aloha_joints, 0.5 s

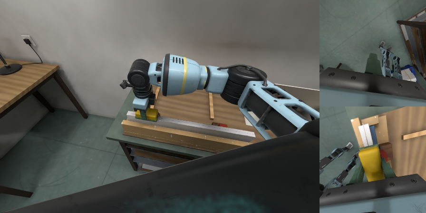R joints 89 18 -85 89 78 -92 7, 466 -48 978, 1 -1 -100, 89 -45 2, 45. L joints 67 96 -50 118 101 -99 42, 285 482 1092, -11 -4 -99, 30 -95 0, 0. Torso joints 505. Base. Head -14 49. Camera 104 -20 1428, 64 -16 -75, -25 -97 0
[1.172, 1.675, -0.867, 2.063, 1.757, -1.734, 0.729, 0.00, 1.552, 0.313, -1.481, 1.559, 1.363, -1.602, 0.128, 0.41, 0.505, 0.000, 0.000, 0.000, -0.250, 0.851]

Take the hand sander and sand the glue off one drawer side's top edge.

[1.175, 1.673, -0.863, 2.070, 1.760, -1.739, 0.738, 0.00, 1.544, 0.216, -1.473, 1.436, 1.337, -1.602, 0.101, 0.32, 0.505, 0.000, 0.000, 0.000, -0.250, 0.851]
